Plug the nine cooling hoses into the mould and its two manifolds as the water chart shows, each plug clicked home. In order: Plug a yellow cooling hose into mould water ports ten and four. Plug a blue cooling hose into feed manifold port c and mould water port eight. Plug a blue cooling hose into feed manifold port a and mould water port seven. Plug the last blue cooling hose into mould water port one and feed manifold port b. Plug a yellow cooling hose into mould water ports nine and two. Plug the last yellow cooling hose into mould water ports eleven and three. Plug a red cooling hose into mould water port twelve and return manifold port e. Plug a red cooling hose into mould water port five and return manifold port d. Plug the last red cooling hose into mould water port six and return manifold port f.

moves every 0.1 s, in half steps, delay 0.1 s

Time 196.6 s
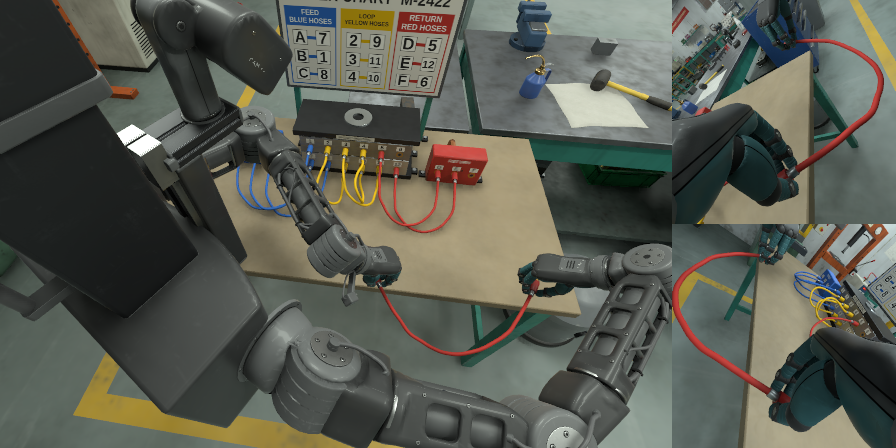C554 R614670330501600506416498554011t516531624i524556626m506558625r490543556e572634255 L526670336500600507405503468011t514469625i524444625m506442626r490457556e455619400

B562533500
B563533500
B563533500
B561533499
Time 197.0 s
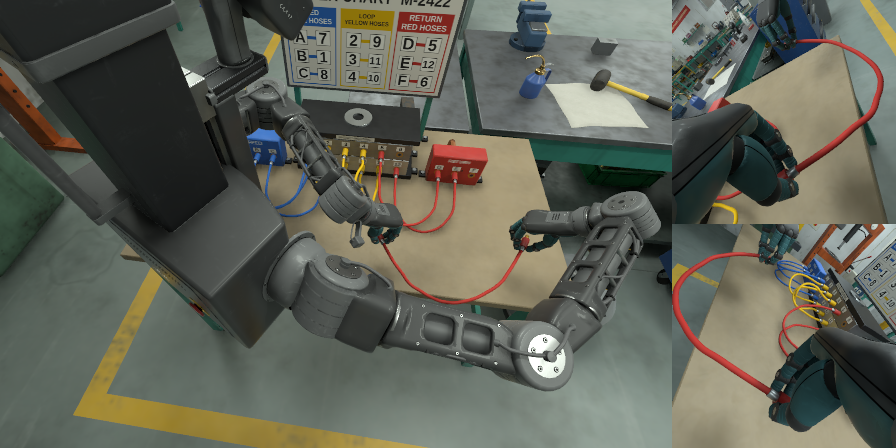C554 R619670360502600506416498554011t516531624i524556626m506558625r490543556e576634284 L530670365500600507405503468011t514469625i524444625m506442626r490457556e459619429

B559532499
B556529500
B551527500
B545525500
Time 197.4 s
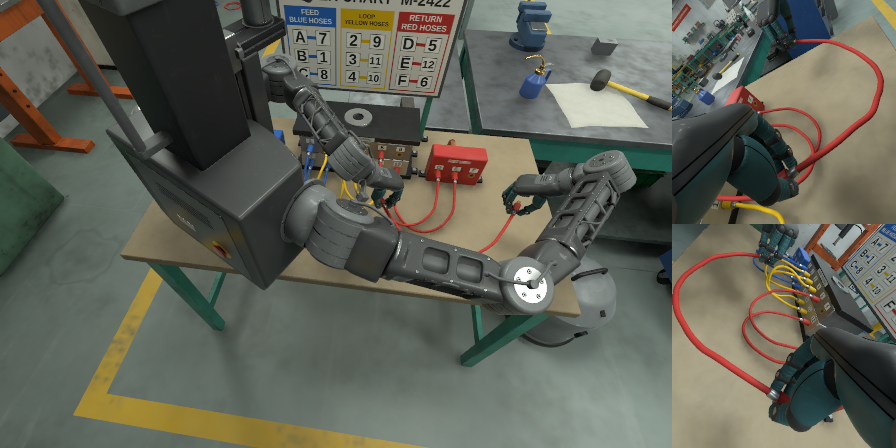C554 R623670387501600506416498554011t516531624i524556626m506558625r490543556e580634312 L534670393500600507405503468011t514469625i524444625m506442626r490457556e463619458

B540521500
B533517500
B525513500
B516509500
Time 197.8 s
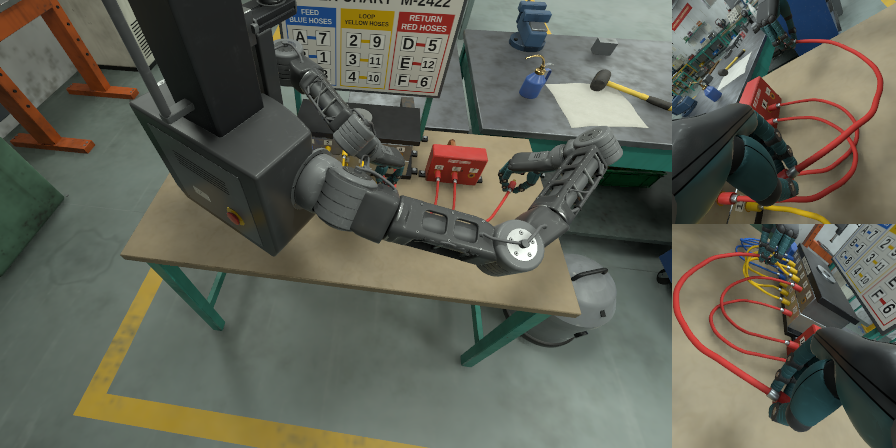C554 R625669405502600506416498554011t516531624i524556626m506558625r490543556e583634332 L537670411500600507405503468011t514469625i524444625m506442626r490457556e466619477

B508504500
hold
hold
hold
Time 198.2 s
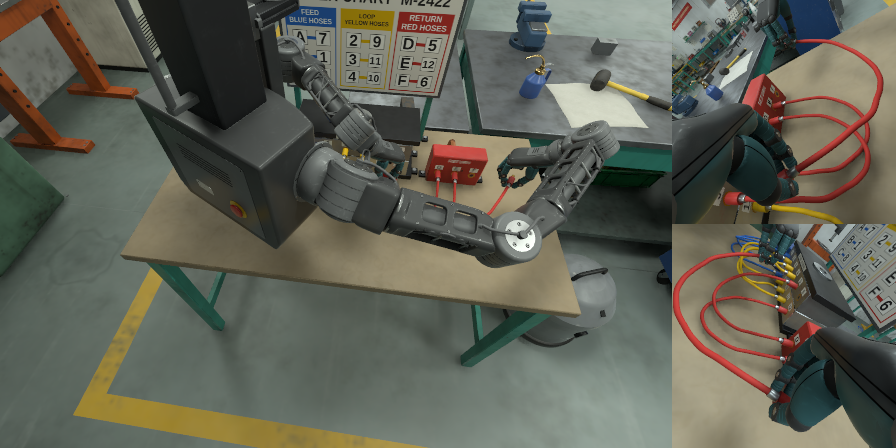C554 R626670408502600506416498554011t516531624i524556626m506558625r490543556e584634337 L537670414500600507405503468011t514469625i524444625m506442626r490457556e466619482

hold
hold
hold
hold
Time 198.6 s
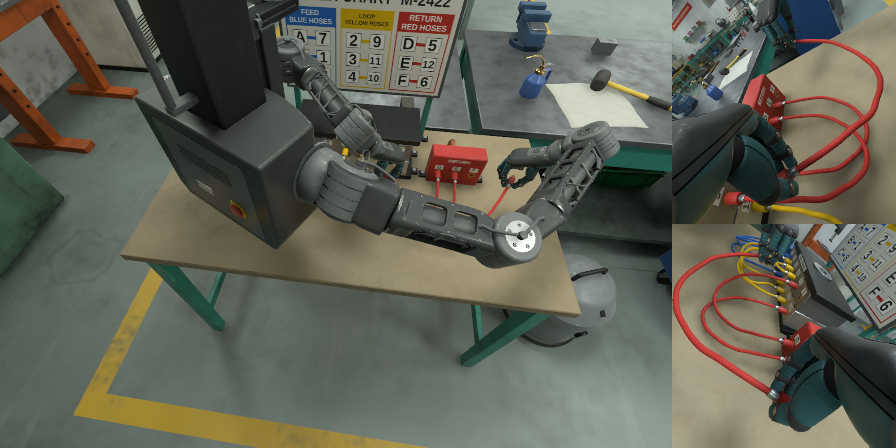C554 R626670408502600506416498554011t516531624i524556626m506558625r490543556e584634337 L537670414500600507405503468011t514469625i524444625m506442626r490457556e466619482

hold
R487500516500486500500 L510496524500514500500
R475502534500470500500m499492496 L523494548500528500500
R461516551500460500500 L533494566500538500500
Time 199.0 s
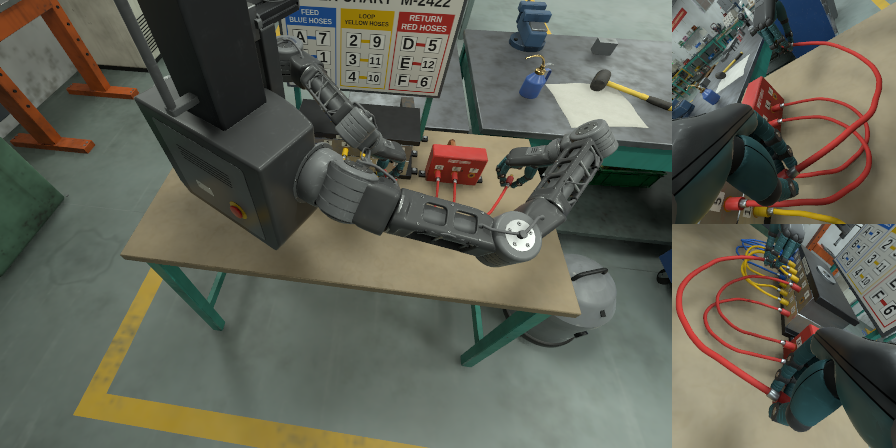C554 R624670410501600506412498548011t516531624i524556626m506558625r490543556e584634338 L539669416501600507403502474011t514469625i524444625m506442626r490457556e465619483

R454536552500456500500 L541498566500542500500
R455566543500462500500 L540506554499538499500e466502528
R461588534500472500500 L535514541499528499500
R468584524499480501500 L528532528500520500500
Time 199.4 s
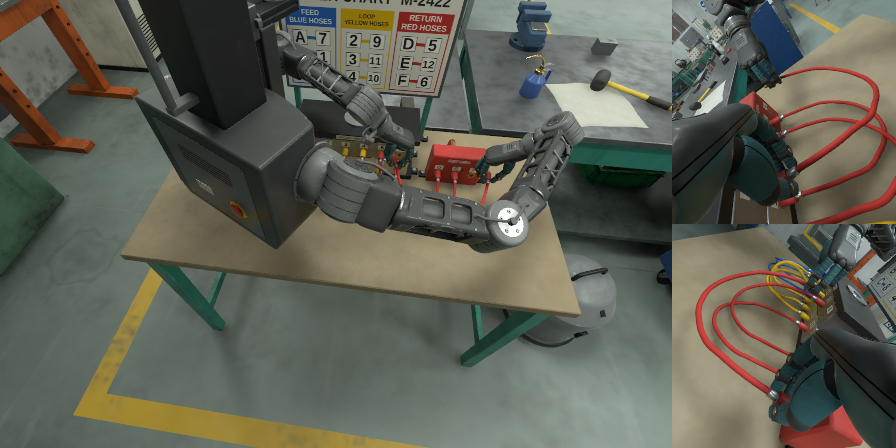C554 R615680420499600506402498522011t516531624i524556626m506558625r490543556e584639349 L547670429502600507400502502011t514469625i524444625m506442626r490457556e457619491

R476562518500484500500 L521546518500514500500
R489534509 L513534510500508500500
R497512503500498500500
hold
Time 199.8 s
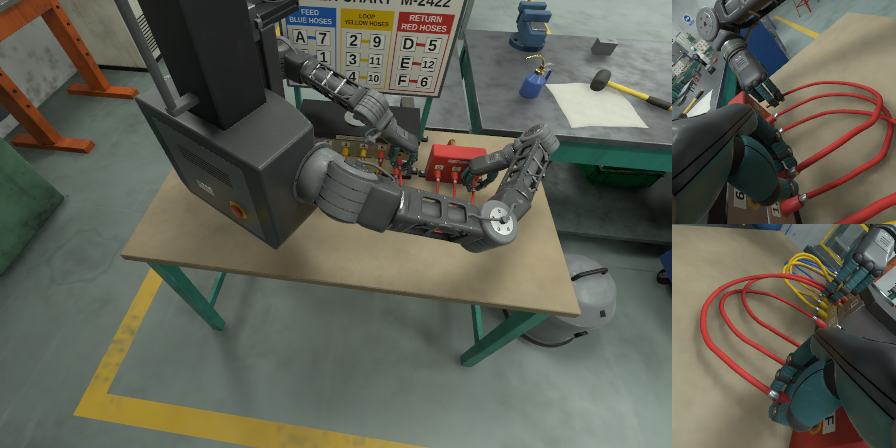C554 R611691423499600506401498513011t516531624i524556626m506558625r490543556e583644353 L550677433502600507401502511011t514469625i524444625m506442626r490457556e455623492

hold
hold
hold
hold
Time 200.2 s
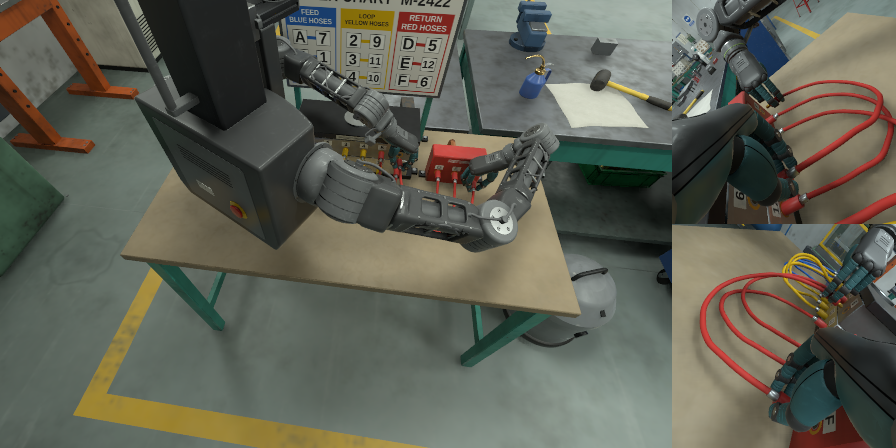C554 R611691423498600506401498513011t516531624i524556626m506558625r490543556e583645353 L550677433503600507401502510011t514469625i524444625m506442626r490457556e455623492

L500500500
R500498497 L499502499
hold
R499500499 L500500497
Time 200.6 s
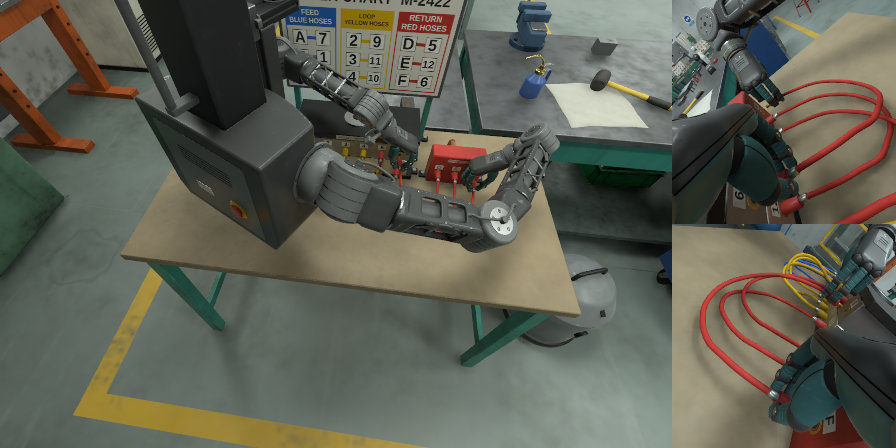C554 R611691423498600506401498513011t516531624i524556626m506558625r490543556e583644353 L550677432503600507401502510011t514469625i524444625m506442626r490457556e455623492

hold
hold
R500500508503494500500 L500500506506508500500
R501502516504490499500 L499500510510514499500
